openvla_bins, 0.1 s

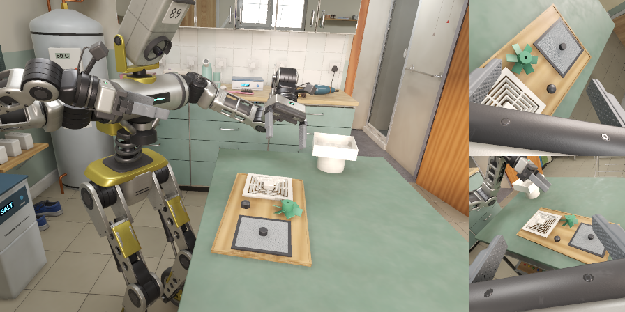R -173 -106 676, 83 15 54, 46 36 -81, 110. L 148 -47 888, -6 93 -36, -85 -24 -47, 110. Base. Camera 1334, 4 -92 -39

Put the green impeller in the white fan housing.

128 128 128 128 128 128 255 128 145 126 138 129 123 255 128 128 128
